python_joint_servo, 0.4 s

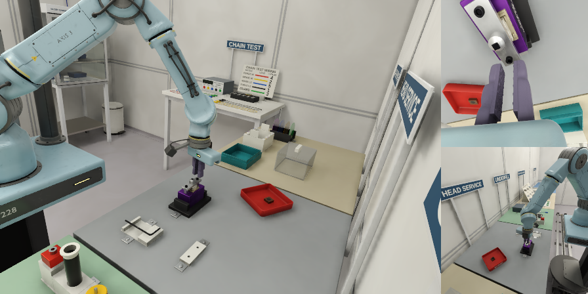R joints -52 44 -11 105 5 37 -56, 424 356 104, 0 0 -100, -98 21 0, 12. Torso joints 575. Camera 824 -240 498, -44 81 -39, 85 51 10
arm.servo_j([-0.915, 0.773, -0.198, 1.832, 0.091, 0.651, -0.975])
arm.gripper.move(0.012)
torso.move(0.575)

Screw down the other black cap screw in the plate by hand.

arm.servo_j([-0.719, 0.762, 0.065, 1.841, -0.253, 0.627, -1.625])
